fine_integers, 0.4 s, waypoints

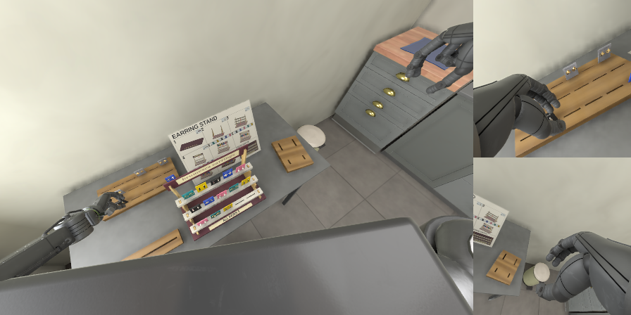R 359 -399 1371, 0 0 -100, 100 0 0, 36, tips 13 15 104, 20 63 105, 5 63 105, -9 34 56, -18 32 50. L 384 418 885, 15 -27 -95, -92 -40 -4, 19, tips 13 -23 105, 20 -55 105, 5 -55 105, -8 -34 56, -18 -32 50. Base. Camera 118 -9 1575, 51 -7 -86, -14 -99 0
35935,-39933,137102,22166,22261,92,3589,1272,1490,10407,2003,6339,10512,527,6338,10528,-873,3394,5571,-1787,3228,4964,38417,41836,88499,24789,-16371,4203,1907,1268,-2349,10471,1979,-5489,10531,501,-5542,10535,-831,-3389,5556,-1818,-3230,5024,0,0,0

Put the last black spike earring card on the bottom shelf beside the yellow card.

35935,-39941,137094,22168,22284,77,3598,1288,1432,10406,1995,6395,10508,518,6310,10522,-834,3363,5539,-1738,3233,4887,40416,46377,86487,24601,-16226,3920,1873,1273,-2399,10470,1977,-5452,10532,596,-5457,10537,-841,-3381,5489,-1737,-3259,4847,-58,62,1
